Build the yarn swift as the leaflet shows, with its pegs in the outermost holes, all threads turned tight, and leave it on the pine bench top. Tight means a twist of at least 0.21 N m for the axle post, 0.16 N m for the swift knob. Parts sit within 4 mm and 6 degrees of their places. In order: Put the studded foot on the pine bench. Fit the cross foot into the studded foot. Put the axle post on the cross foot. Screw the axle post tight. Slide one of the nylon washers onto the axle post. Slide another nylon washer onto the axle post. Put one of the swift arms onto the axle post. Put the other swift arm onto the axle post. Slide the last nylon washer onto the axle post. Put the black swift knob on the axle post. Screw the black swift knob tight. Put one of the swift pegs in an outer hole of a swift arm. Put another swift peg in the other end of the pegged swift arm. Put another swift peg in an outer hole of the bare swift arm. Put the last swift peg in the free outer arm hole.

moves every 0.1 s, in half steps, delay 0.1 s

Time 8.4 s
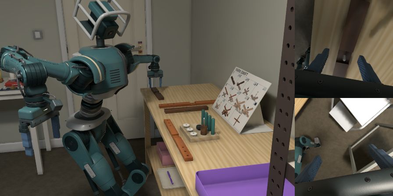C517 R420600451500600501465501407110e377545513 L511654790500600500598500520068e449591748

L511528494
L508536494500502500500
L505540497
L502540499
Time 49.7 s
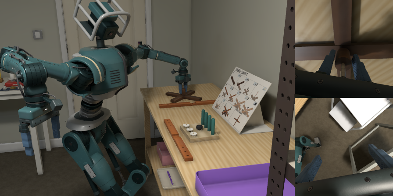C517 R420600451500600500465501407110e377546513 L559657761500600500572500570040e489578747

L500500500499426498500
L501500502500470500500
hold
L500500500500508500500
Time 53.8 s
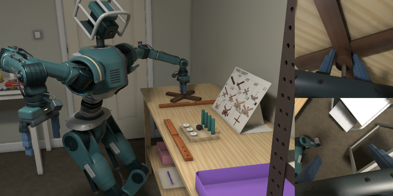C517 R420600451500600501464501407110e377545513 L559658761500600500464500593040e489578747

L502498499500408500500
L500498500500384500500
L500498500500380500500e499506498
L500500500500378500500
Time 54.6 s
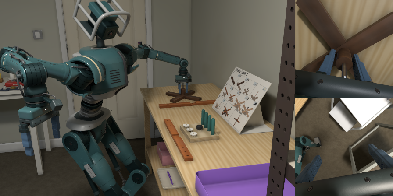C517 R420600451500600501465501407110e377546513 L559658761500600500402500479040e490578747

L500500500500378500500
L500500500498378501500
Re499500498 L499500498498378501500e498506501
L500500500500378500500
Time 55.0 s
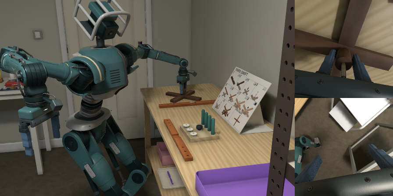C517 R420600451500600501464501407110e377546513 L559658761500600500453500412040e490578747

L502500499500378500500
L498502501500378500500
L500500500500378500500
L500500500500378500500
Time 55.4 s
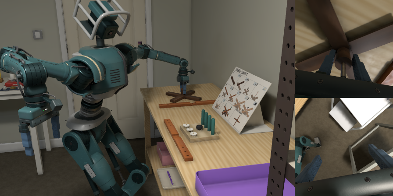C517 R420600451500600500464501407110e377546513 L559658761500600500537500407040e489578747

L500500500500378500500
L500500500499378498500
L500500500497378499500
L500500500497376499500e499506498
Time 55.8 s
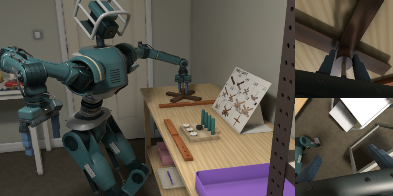C517 R420600451500600501464501407110e377546513 L559658761500600500595500468040e489578747

L500500500500378500500
L500500500500380500500
L500500500500378500500
L500500500498376501500
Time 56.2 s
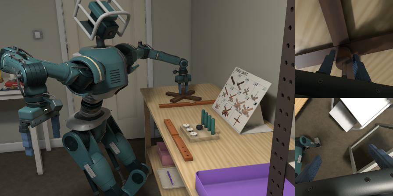C517 R420600451500600501465501407110e377546513 L559658761500600500586500552040e489578747

L500500500498386501460
L500500500500426500500
hold
hold
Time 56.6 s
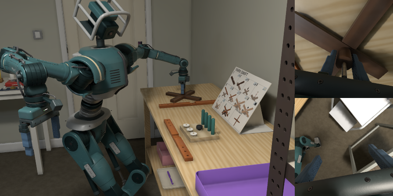C517 R420600451500600501464501407110e377546513 L559658761500600500527500596031e490577747

L500500500500508500500
L500500500500548500500
L500500500500592500500
L500500500502616499500e497506499
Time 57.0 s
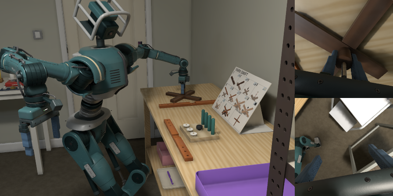C517 R420600451500600500464501407110e377546513 L559658761500600500538500593030e490577747

Re503494501 L500502500502622499500
L500502500502624499500
L500502500500622500500
L500502500500622500500
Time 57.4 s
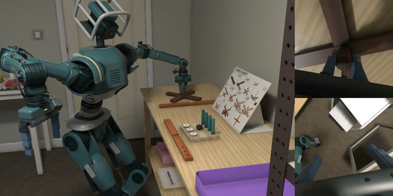C517 R419600451500600501464501407110e377545513 L559658761500600500594500533030e489578747

L500502500502624499500e497506499
L501502502502622499500
L503502501499622498500
L503502501499622498500
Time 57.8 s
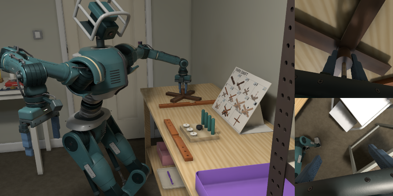C517 R420601451500600501465501407110e377546513 L559658761500600500586500449030e489578747

L502502499501622497500
L502502499501624497500
L502502499500624500500
L502502499500622500500
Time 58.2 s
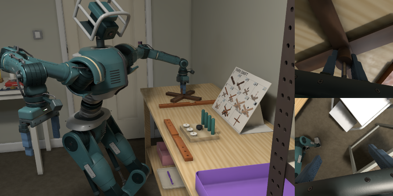C517 R420600451500600501464501407110e377545513 L559658761500600500517500402030e489578747

Re499500498 L502502499500620500500e498506501
L501502497500622500500
L501502497500624500500
L500502500500622500500
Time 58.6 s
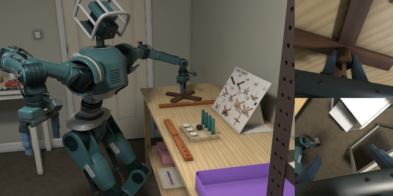C517 R419600451500600501464501407110e377545513 L559658761500600500436500423030e489578747

L500502500502622499500
L500502500502624499500
L498502501500622500500
L498502501500622500500
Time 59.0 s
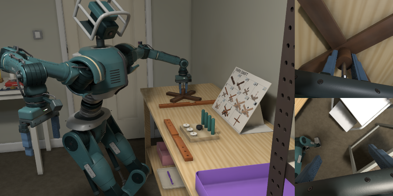C517 R419600451500600501464501407110e377545513 L559658761500600500400500500030e490578747

L498502501500622500500
L500502500502622499500e496506500
L500502500501614497500
L500502500499576498500
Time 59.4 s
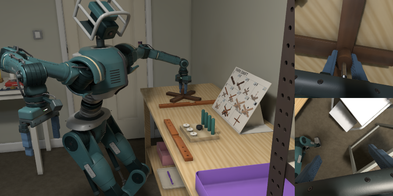C517 R420601451500600501464501407110e377546513 L559658761499600500435499576030e490578747

hold
hold
hold
L498502501499500498510
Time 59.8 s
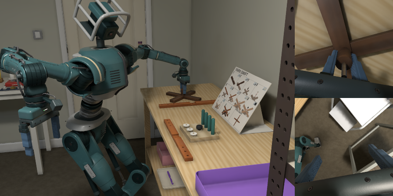C517 R420600451500600501464501407110e377546513 L559658761499600500464500593030e490578747

hold
hold
hold
L503498501500474500500
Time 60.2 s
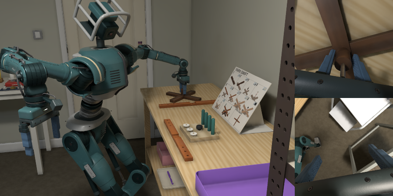C517 R420600451500600500465501407110e377546513 L559658761500600500464500593040e489578747

L503498501500428500500
L500498500500392500500
L500500500500380500500
L500500500500378500500
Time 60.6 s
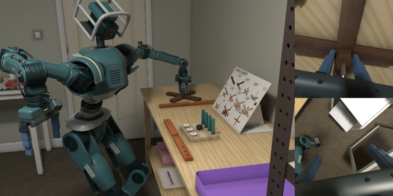C517 R420600451500600501464501407110e377546513 L559658761500600500421500561040e489578747

L502500499500378500500
L500500500498378501500
L500500500498380501500
L498500501500378500500
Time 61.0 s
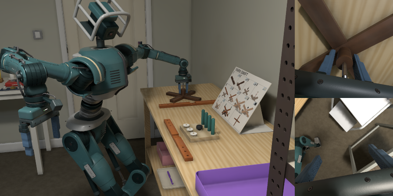C517 R420600451500600501464501407110e377546513 L559658761500600500402500479040e490578747

L500500500500378500500e498504501
L500500500500378500500
L500500500500378500500
L500498500500376500500
